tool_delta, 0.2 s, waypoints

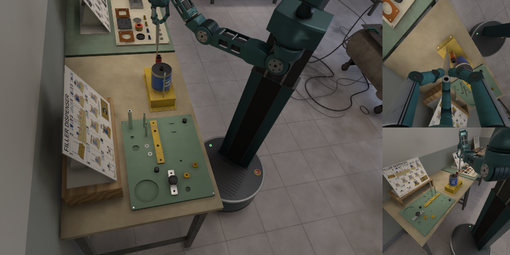R -57 827 1259, 0 100 -1, 56 -1 -83, 11, tips 0 -13 151, 12 7 151, -13 7 151. Base. Camera 1974, 11 80 59, 99 -13 0

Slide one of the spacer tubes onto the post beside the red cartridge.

R499499508500500500502t499521487i473487481m528483478
